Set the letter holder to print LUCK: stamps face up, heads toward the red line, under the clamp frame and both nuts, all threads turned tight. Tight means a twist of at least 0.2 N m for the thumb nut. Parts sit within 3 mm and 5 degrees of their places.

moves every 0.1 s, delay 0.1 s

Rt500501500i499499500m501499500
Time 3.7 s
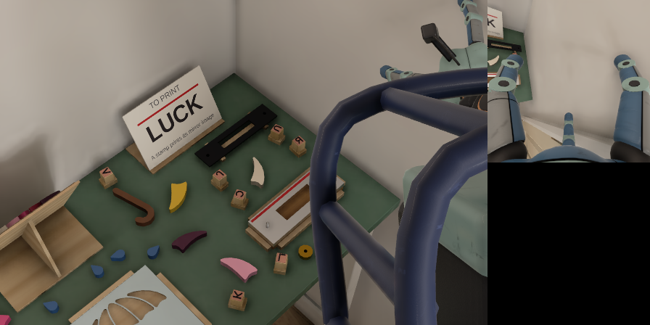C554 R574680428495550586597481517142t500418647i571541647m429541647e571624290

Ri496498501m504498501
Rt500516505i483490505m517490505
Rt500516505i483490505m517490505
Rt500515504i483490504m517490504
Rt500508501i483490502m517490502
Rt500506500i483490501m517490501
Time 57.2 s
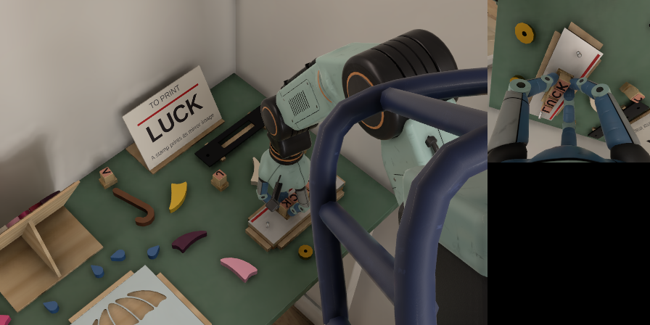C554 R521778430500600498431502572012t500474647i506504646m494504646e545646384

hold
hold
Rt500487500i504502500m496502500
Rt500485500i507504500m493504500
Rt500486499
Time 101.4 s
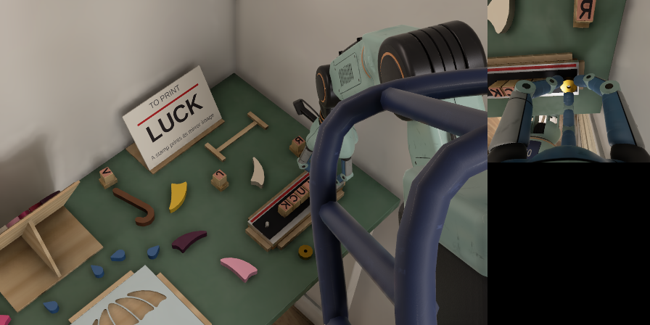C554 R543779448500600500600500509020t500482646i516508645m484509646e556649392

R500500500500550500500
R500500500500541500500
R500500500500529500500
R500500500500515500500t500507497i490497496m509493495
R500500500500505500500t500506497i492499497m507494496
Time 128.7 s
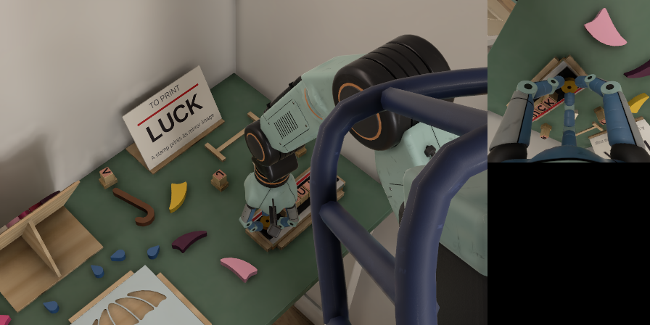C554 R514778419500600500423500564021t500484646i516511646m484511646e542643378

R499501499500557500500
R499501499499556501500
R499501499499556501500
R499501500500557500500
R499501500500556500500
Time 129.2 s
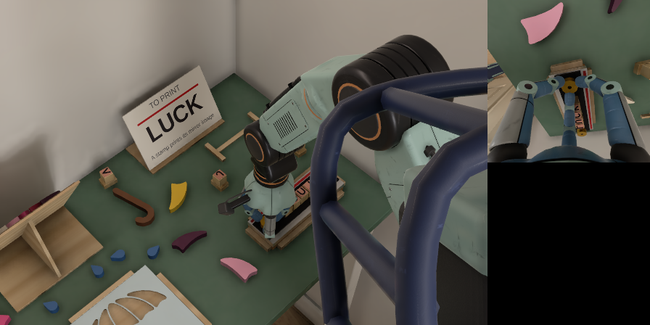C554 R514778419500600500508500600021t500484646i516511646m484511646e542643378

R499501500500556501500
R500501500500556501500
R500501500499555500500
R499501500499556500500
R500501500500556500500
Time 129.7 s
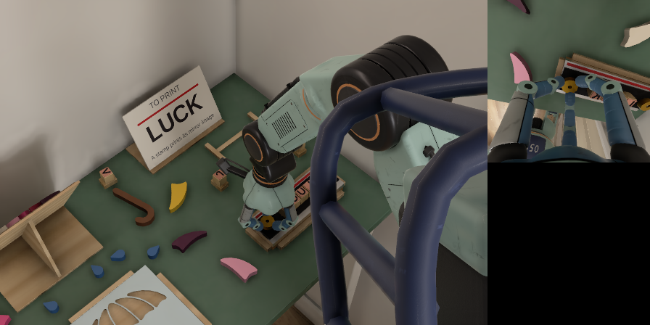C554 R514778419500600500590500544021t500484646i516511646m485512646e542643378

R500501500500557500500
R500501500500556501500
R500501500500555501500
R500501500500544500500
R500501500500530500500
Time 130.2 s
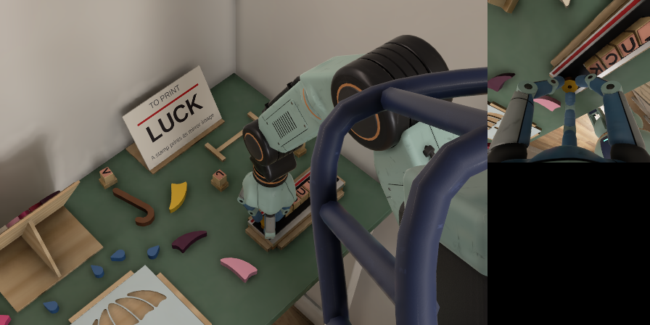C554 R514778419500600500584500446021t500484646i517511646m485512646e542643378

R500501500500516500500
hold
hold
hold
Rt500505498i493497497m505495497
R500500500500497500500t500499500i499500500m501500500
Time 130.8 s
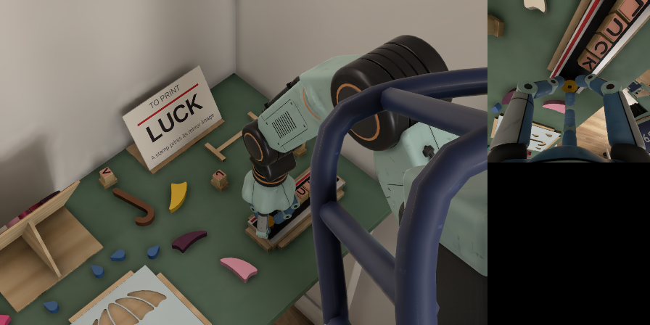C554 R514778419500600500571500430021t500484646i517511646m485512646e542643378

R500498499500486500500t500498500i502501500m498501500
R500496499500474500500t500497500i503502500m497502500
R500496499500460500500
R501498499500449500500m499501500
R501500500500445500500t500498500i499499500m499500500
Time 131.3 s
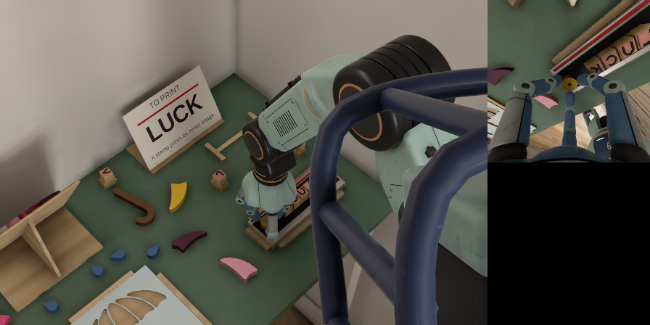C554 R514777419500600500598500479028t500480646i520513646m482513646e542642377

R500500500500443500500t500497500i500499500m498499500
R500500500500443500500
R500500500501444500500
R500500500501444500500
R500500500500443499500
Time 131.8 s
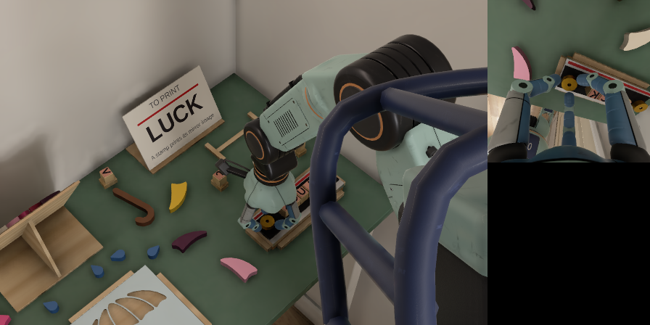C554 R514777419500600500574500567030t500477646i520512646m480512646e542642377

R500500500500444499500i501500501
R500501500500443500500
R500500500500443500500
R500500500500444500500
R500500500500444500500
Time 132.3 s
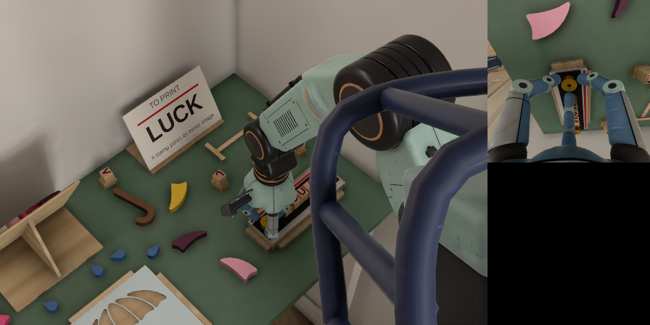C554 R514777419500600500468500595031t500477646i521512647m480512646e542642377

R500500500500444500500
R500500500501443500500
R500500500501444500500
R500500500500444499500
R500500500500444499500
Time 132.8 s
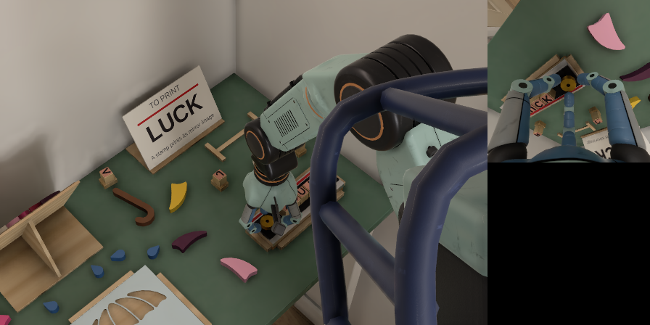C554 R514777419499600500404500529031t500477646i521512647m480512646e542642377

R500500500501444500500
R500500500501444500500
R500500500500444499500
R500500500500444499500
R500500500500444500500
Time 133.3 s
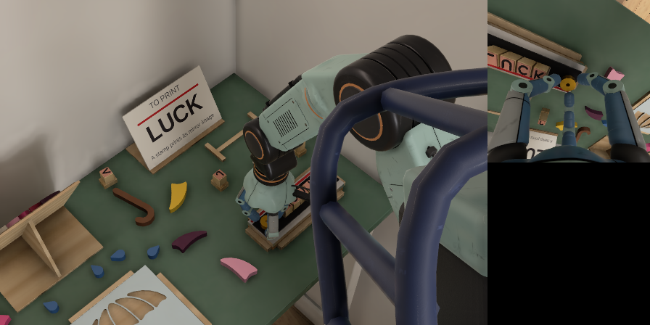C554 R514777419500600500428500431031t500477646i521512647m480512646e542642377

R500500500500444500500
R500501500501444500500
R500501500501447500500
R500502500500457500500
R500502500500469500500
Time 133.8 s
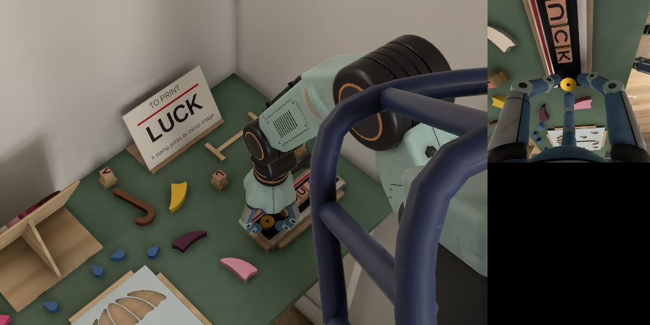C554 R514777419500600500520500402031t500477646i521512647m480512646e542642377

R500502500500484500500
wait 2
R500500500500500500500
hold
Rt500504501i495497500m503497501
hold
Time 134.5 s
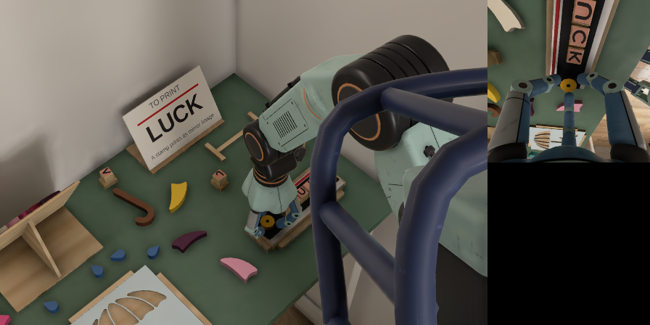C554 R514778419500600500540500408031t500477646i521512647m480512646e542643378

Rt500504500i495497499m503497500
R500501501t500502499m502499499
R500502501500502500500t500506497i493496496m506497496
R500501500500513500500t500509496i488493494m511494494
R500501500500526500500t500510495i487492492m512493493
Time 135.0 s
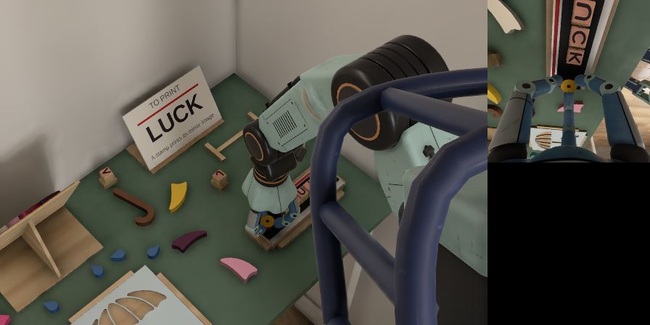C554 R514778419500600500536500407022t500481646i516510646m484510646e542643378

R500500500500540500500i487492493m511493494
R501500500500551500500t500506497i492495496m507496497
R501500500500555500500t500507497i490494495m508495496
R500500500500557500500t500508497i489494495m510495496
R500500500499556501500t500510496i488493494m511494494
